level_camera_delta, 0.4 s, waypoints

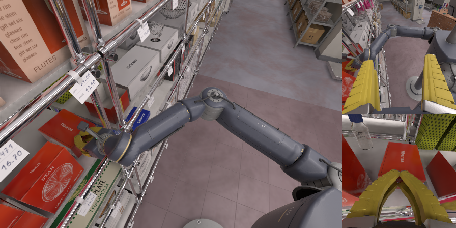R -304 560 334, -81 43 40, 44 0 90, 0. L -34 302 -22, 49 40 77, 85 -3 -52, 110. Camera 635, 4 77 64, 100 -5 0

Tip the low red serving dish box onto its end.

R512519494511499525500 L499500501500500500500
